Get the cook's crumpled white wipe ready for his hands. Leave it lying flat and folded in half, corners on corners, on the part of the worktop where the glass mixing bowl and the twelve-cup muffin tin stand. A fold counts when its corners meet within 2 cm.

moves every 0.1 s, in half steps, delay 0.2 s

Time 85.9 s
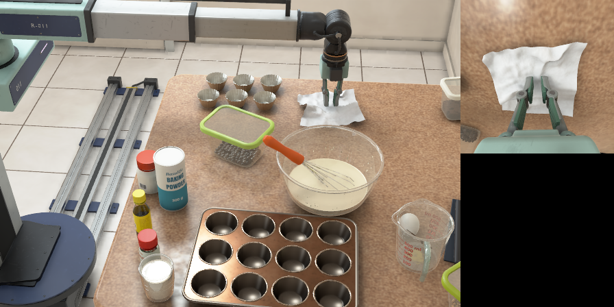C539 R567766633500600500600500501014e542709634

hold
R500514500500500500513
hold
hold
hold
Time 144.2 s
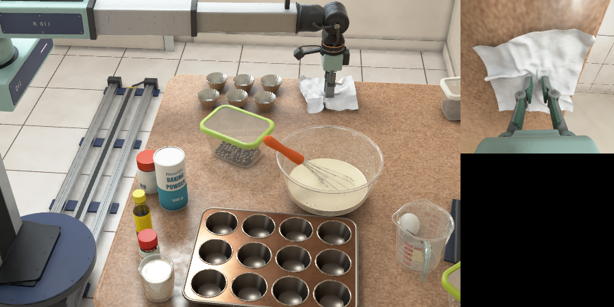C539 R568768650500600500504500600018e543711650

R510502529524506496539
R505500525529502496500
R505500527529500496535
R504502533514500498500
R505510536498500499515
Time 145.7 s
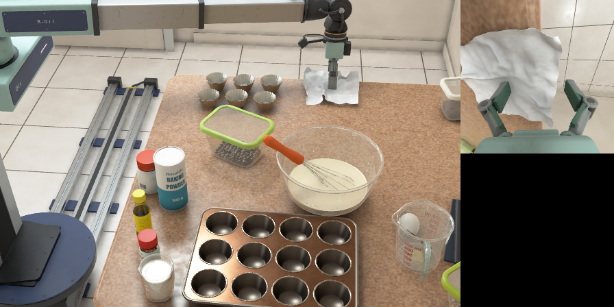C539 R572775668497596474513526596093e550719679

R502520505454500506500
R501522507454500506491
R502518505454500506500
R502520505456500507488
R503516504454500506500
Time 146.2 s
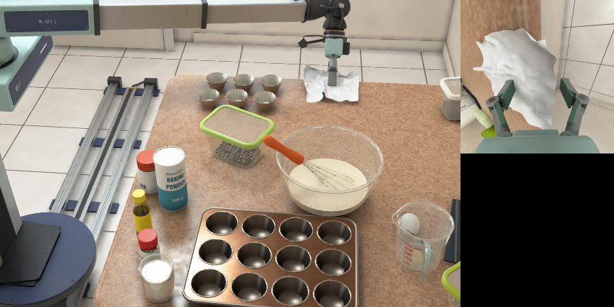C539 R572777668493580441511560579078e552729697

R502516505459500506485
R502510510471500504500
R503510513487500503484
R503504513
R504506515506500501485
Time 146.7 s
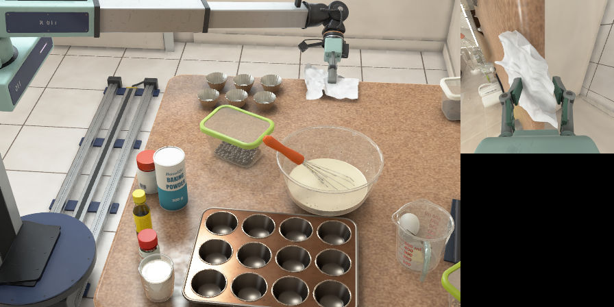C539 R572777669490557418508582556057e555742710

R504504515
R503506517506500501490
R504502515504500500490
R504504515504500500490
R503502513504500500490
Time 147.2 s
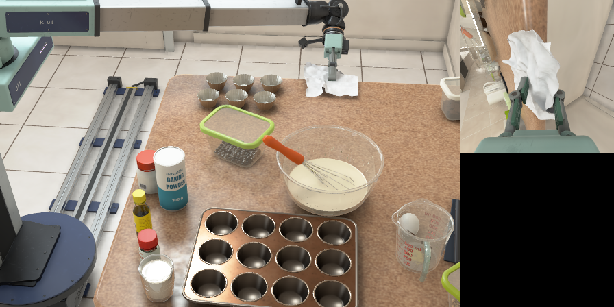C539 R572774671489553416507585553033e555740713

R502502510504500500490
R502498505504500500491
R502496501504500500495
R499488497
hold
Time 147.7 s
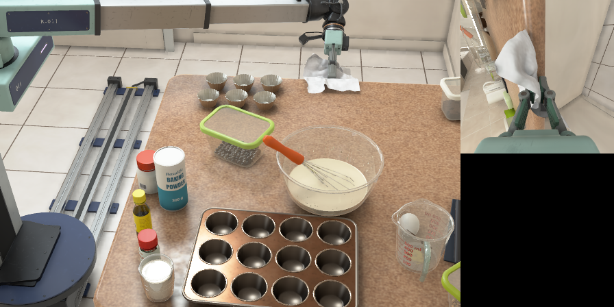C539 R573773674489554417507584554008e555738715

hold
hold
hold
hold
R501494503
R501490503
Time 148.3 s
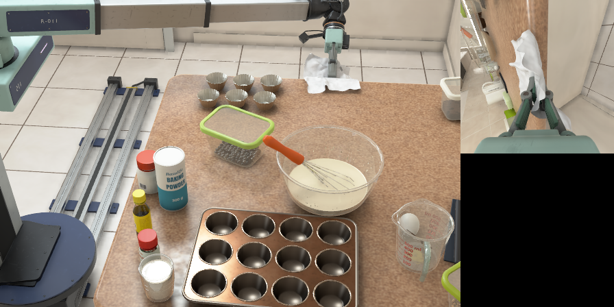C539 R573771674489555417507583555002e555736714

hold
hold
hold
R500504496
R499506493500500500509
R498510490
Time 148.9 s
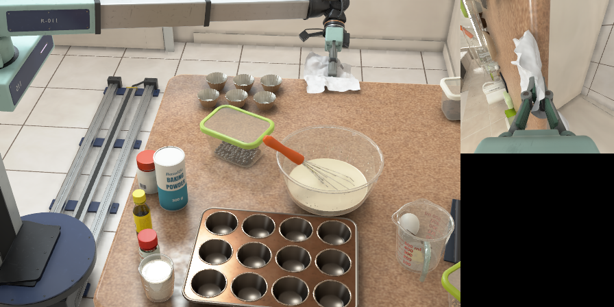C539 R573770674489555417507583555002e555735714

R499512493500500500519
R500512496
R499512497500500500511
R500512496
R499512493500500500511
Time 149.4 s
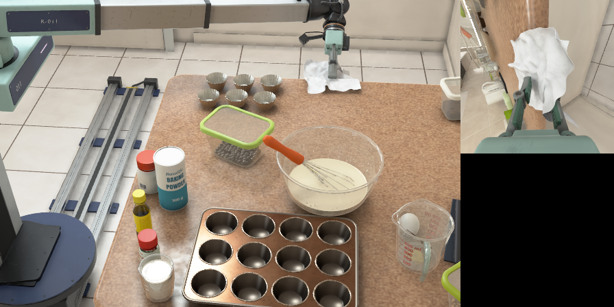C539 R573772673489555417507583555026e555737713

R498514490
R498514490500500500512
R498516490497500501500
R500516491496500500512
R500518491495500502500
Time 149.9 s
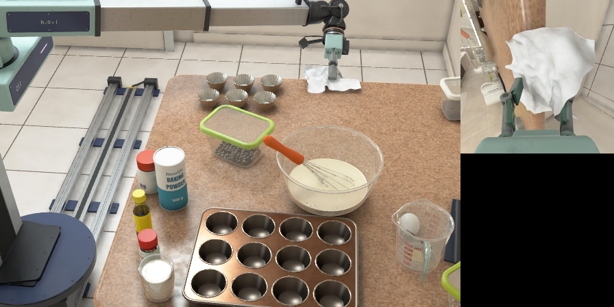C539 R573775671489555417507583555055e555739712

R498516490495500502511
R498516490495500502500
R499516493494500499500
R500514496
R500512496
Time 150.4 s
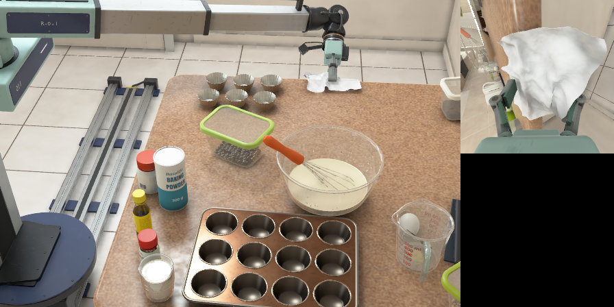C539 R572778669489552415506586551077e555744711

hold
hold
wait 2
R500506500504500502500
R500506500507500499500
R500504500519500498500
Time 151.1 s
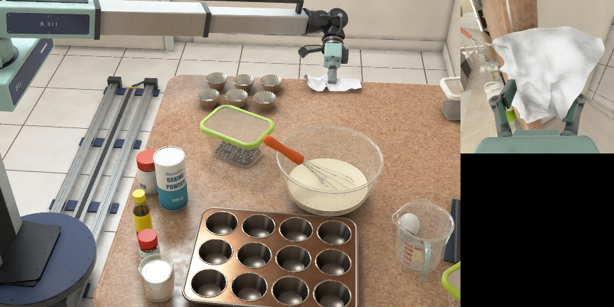C539 R572780668489550414507587550077e555747711

R501500498530500497500
R500498496540500495500
R500496496546500494500
R498494495548500493500
R498492495550500494500
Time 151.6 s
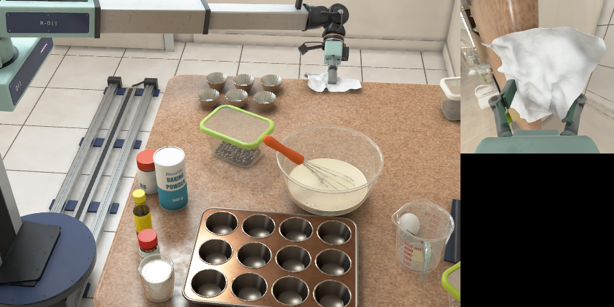C539 R572779668490561422508579561078e554740707

R500492491550500494500
R500490491550500494500
R499490493550500494500
R500490491550500494500
R499490493550500494500
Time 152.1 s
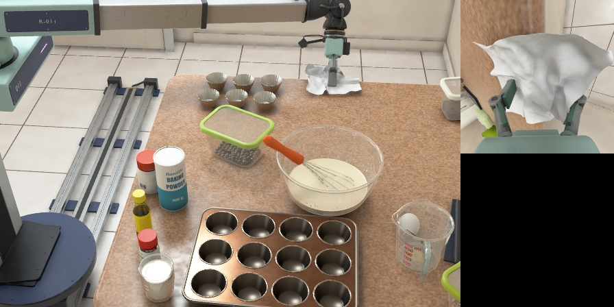C539 R572776667493584447511554584078e552726693

R500490491550500494500
R499490493550500494500
R500488491550500494500
R500488491550500494500
R499486488548500493500
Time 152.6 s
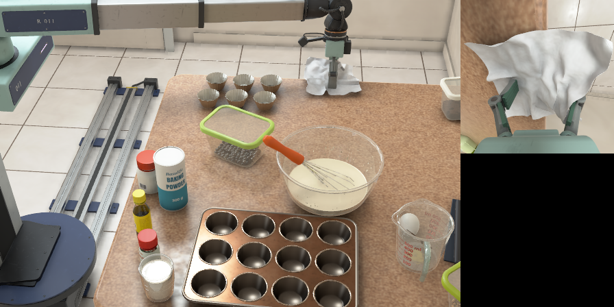C539 R572773666497598479513521597076e549716675

R498486486546500494500
R497486479543500494500
R496490467531500495500
R494494453
R492498440
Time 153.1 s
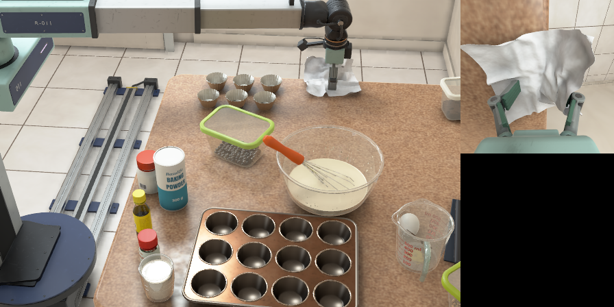C539 R572770663502599512513487598075e546712655

R491502433
R491502428
R490502426
R492502427
R492502427
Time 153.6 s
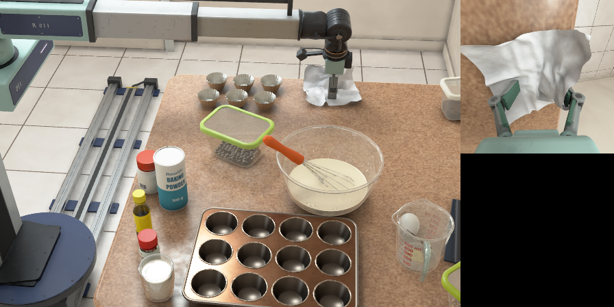C539 R570769652503598520513480597076e543712640

R491502433
R491502442
R495502462
R498502481
hold
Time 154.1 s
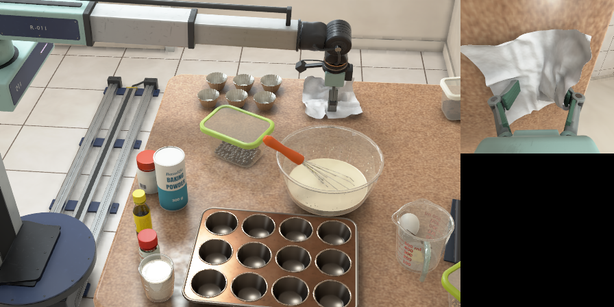C539 R568769635503598520513480597076e542712627

hold
hold
hold
R501502503502500501511
R502502505504500500519
R502504510507500499500
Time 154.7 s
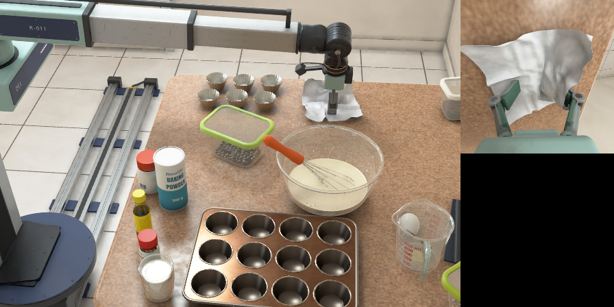C539 R568769633503598520513480597075e541712625

R502502514510500498500
R503488517
R503470517
R503448513497500501500
R499432506488500501500
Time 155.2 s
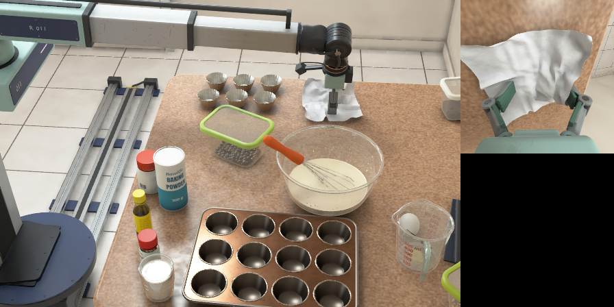C539 R568768635503597524513476596096e541712625

R499418497476500504500
R497408492469500505500
R498416490469500505500
R500434491473500505500
R499462493483500503500
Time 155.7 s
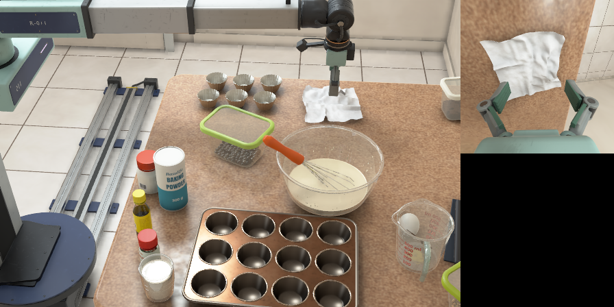C539 R568752636502599511513489599096e542698631

hold
hold
hold
hold
R510510498500498500488
R520520496500494500465
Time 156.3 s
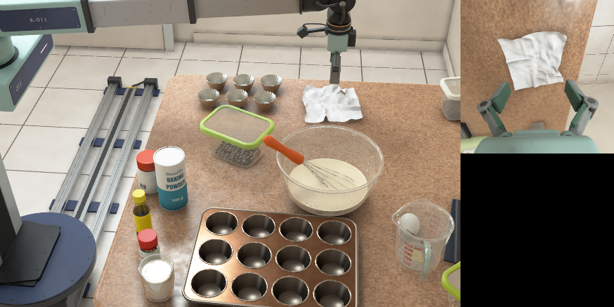C539 R568745635500600501513499599096e543690636

R532534494500492500500
R540544491500488500460
R547550490500486500475
R551554492500486500467
R546554492500488500500
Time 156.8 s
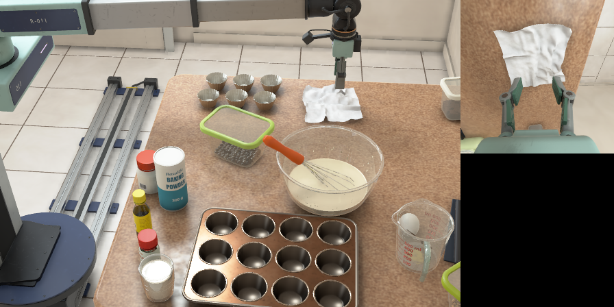C539 R572750634500600501509499600048e547694635

R539552493500488500490
R528550494
R517552497
R509550500
R503544499498500499516
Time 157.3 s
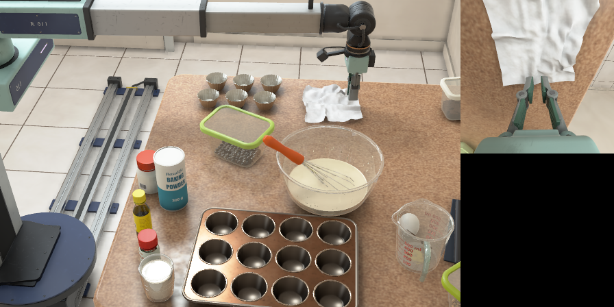C539 R581760632500600501500499600014e557704633

R500528500
R500516500
hold
R500510500502500501516
hold
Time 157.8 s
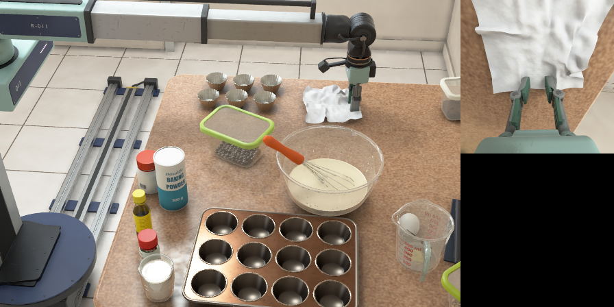C539 R583768632500600500499500600030e558711633

R500510500
R500508500500500500500
R500508500500500500516
R500510500
R500508500500500500522
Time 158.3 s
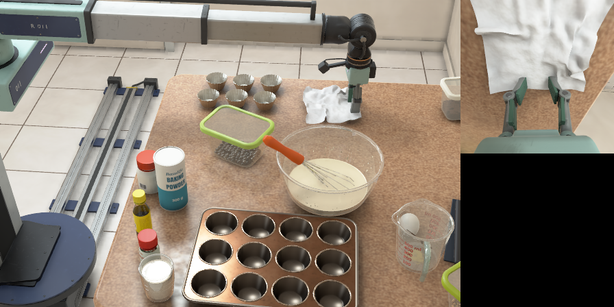C539 R583769632500600501499499600045e558711633

R500510500
R500510500500500500522
R500514500
R502516501
R500498500
